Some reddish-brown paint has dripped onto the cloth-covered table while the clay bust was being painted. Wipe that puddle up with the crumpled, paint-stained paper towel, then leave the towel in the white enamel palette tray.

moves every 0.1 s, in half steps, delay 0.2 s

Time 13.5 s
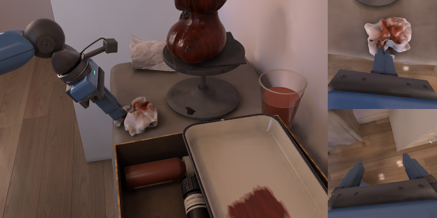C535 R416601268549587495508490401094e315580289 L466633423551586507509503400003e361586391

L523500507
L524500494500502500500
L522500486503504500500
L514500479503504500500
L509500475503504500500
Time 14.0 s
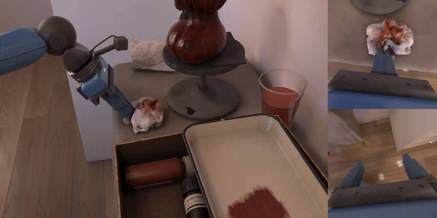C535 R416601268549587495508490401094e315580289 L471633425550586508510503401003e366584393

L499500476503504500500
L491500479502504499500
L484500489500502500500
L481500502
L484500515497496500500
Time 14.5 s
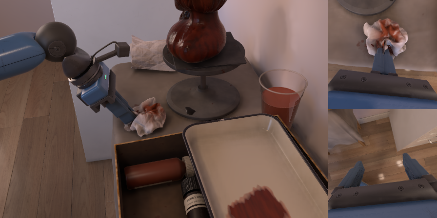C535 R416601268549587495508490401094e315580289 L472633420551586508506506400003e366584391

L491502525497494500500
L500502526497496500500
L507500525497496500500
L515500519
L521500514
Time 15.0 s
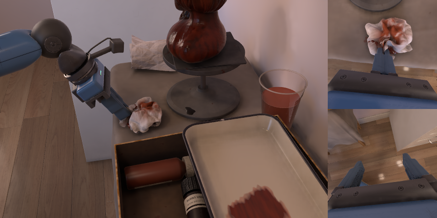C535 R416601268549587495508490401094e315580289 L469633424551586508509503400003e364585392

L522500503
L522500493503502500500
L519500482503504500500
L513500477503506500500
L506500475
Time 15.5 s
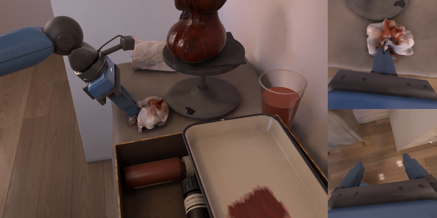C535 R416601268549587495508490401094e315580289 L474633426550586508510504401003e369583394

L497500477502504499500
L488500484
L482500494
L482500506498498501500
L486502518498496501500
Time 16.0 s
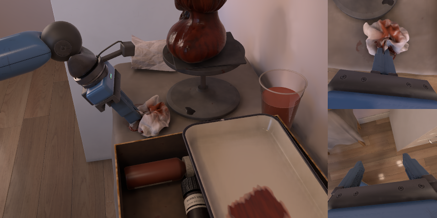C535 R416601268549587495508490401094e315580289 L474633420551586508506506400003e368584392

L494502525497496500500
L501500524497496500500
L510500523497496500500
L518502519
L523500510
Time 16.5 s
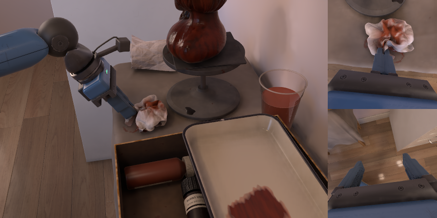C535 R416601268549587495508490401094e315580289 L472633425551586508509503400003e367584393

L523500497
L521502488503502500500
L516500482503504500500
L509500475503506500500
L503500475503506500500
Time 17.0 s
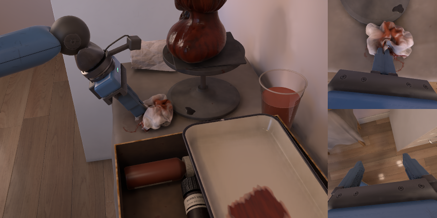C535 R416601268549587495508490401094e315580289 L478633426551586508509504400003e372582395

L494500476
L488500484
L489500493
hold
hold
